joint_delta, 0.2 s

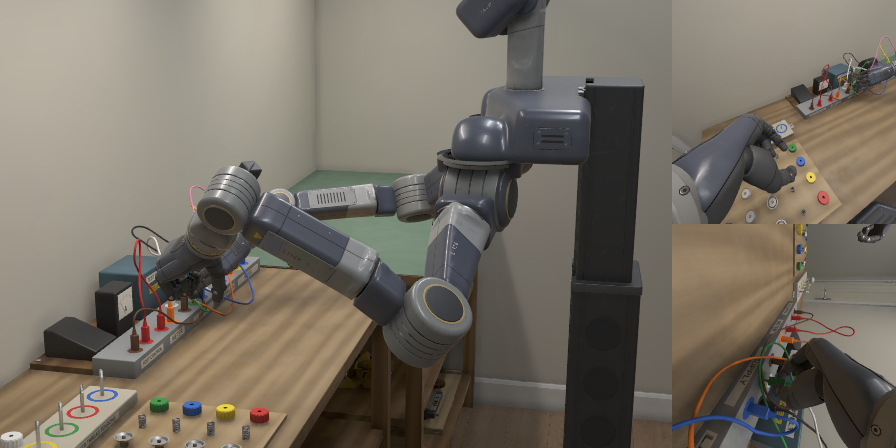R joints 39 63 -80 66 100 -36 -108, 680 -117 70, 76 8 -64, -8 100 3, 1, tips 17 35 124, 17 57 126, 7 45 63, -10 43 56, -22 42 51. L joints 80 70 -53 80 98 -91 -3, 458 400 233, -9 -49 -87, -99 17 0, 14, tips 14 -26 124, 15 -67 125, 7 -43 74, -10 -40 66, -21 -39 60. Torso joints 586. Base. Camera -70 1728 681, 23 -94 -24, -97 -24 0

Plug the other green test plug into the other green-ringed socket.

R451560486430521418571499t503524491i504477490m500499500r500500501l500500500 L500499499500499501499499t500500500i500500500m500500500r500500500l500500500 T501 B500500500
